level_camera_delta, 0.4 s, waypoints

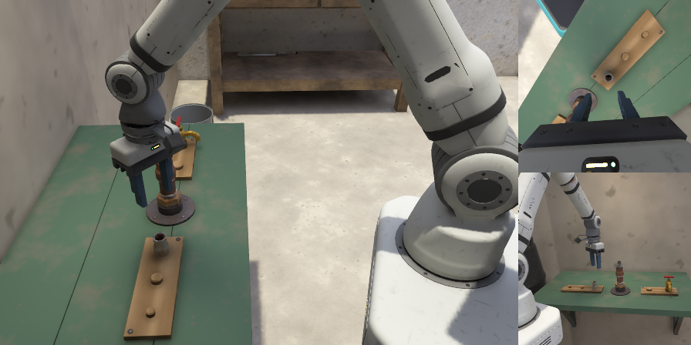R -185 499 635, 0 100 1, -66 0 -75, 48. Base. Camera 647, 0 58 81, 100 -1 0

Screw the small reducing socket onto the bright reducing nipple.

R501555485500424500500 B500500500
